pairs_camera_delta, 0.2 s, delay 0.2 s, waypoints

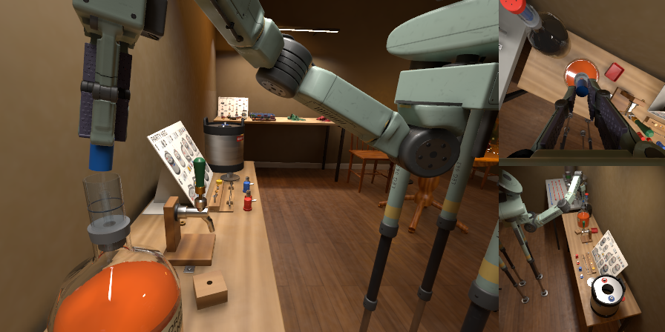R -154 -43 253, -20 96 21, -47 -28 84, 20. Base. Camera 403, 3 -96 -29

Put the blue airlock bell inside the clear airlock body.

position x=-8 y=+28 z=+5 rotation rx=+4.3 ry=+2.7 rz=-8.1 grip=-8 | base forward=+0 left=+0 turn_left=+0.0
